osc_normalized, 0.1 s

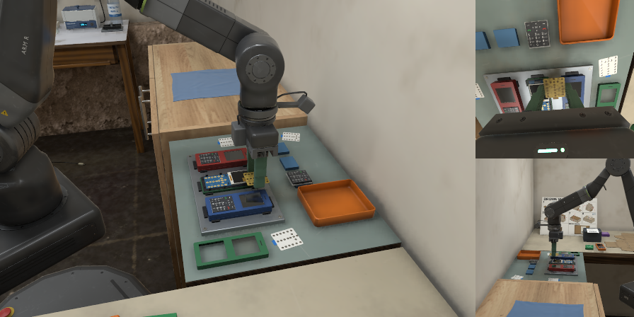R 383 -394 54, 0 1 -100, -54 -84 0, 41. Camera -47 -774 469, 59 59 -55, 70 -71 -1

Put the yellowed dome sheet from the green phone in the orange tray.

[0.071, -0.122, 0.002, 0.000, 0.000, 0.000, 0.30]
